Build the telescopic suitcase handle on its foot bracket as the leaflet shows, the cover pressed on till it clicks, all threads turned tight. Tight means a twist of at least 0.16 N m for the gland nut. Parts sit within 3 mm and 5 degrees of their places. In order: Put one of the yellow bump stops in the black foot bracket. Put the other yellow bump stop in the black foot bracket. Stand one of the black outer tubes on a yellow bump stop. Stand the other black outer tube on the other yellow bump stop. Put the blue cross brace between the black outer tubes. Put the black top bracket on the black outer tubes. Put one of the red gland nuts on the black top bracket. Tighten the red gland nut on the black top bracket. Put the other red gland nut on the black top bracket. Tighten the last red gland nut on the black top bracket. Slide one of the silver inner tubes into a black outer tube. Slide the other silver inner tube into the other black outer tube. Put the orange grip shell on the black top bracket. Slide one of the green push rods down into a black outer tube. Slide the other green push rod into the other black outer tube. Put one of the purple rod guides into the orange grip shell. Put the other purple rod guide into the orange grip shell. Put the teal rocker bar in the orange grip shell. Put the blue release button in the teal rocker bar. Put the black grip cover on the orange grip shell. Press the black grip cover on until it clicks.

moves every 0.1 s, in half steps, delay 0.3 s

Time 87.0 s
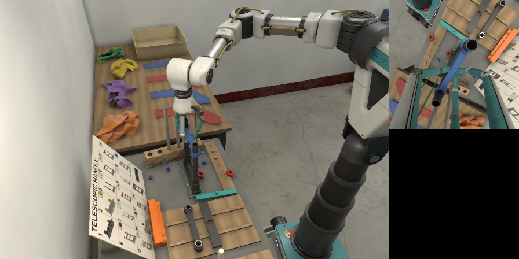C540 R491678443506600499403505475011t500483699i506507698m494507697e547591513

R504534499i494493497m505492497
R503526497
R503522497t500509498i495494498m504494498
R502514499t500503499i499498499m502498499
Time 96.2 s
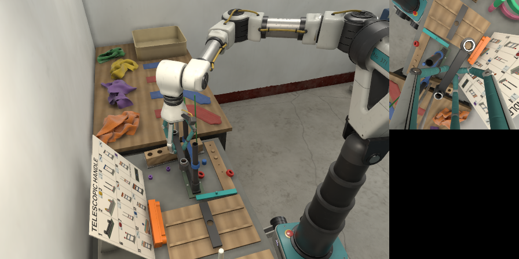C540 R482665422500600499403499475018t500480699i509509697m492510697e537587494

R535456569
R526494551
R515536529
R506554511
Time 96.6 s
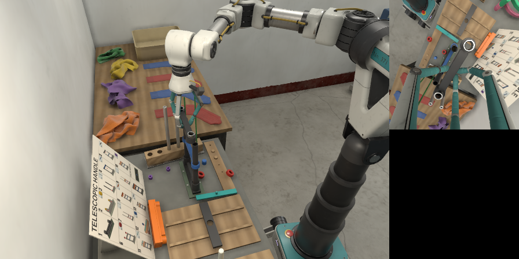C540 R489650438499600499403499475018t500480699i509509697m492510697e544580510

R503550500
R503536497500500500500
R503518497i492491496m506490496
R503510497
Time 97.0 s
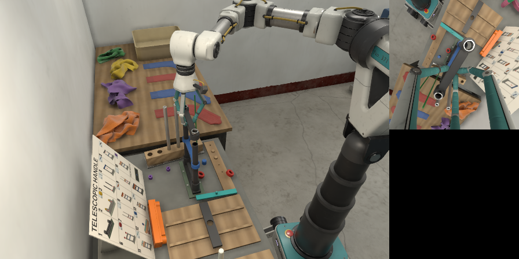C540 R491656444500600499403500475018t500480699i509509697m492510697e548582516

hold
hold
Rm507492497
hold
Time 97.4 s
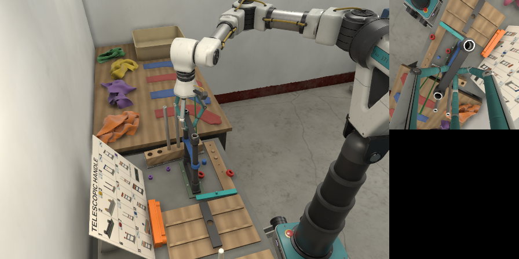C540 R491661444500600499403500475018t500479699i508509697m492509697e548584516

hold
R503502497499498496500
R502508499500498490500
R502510499501498492500
R502508499
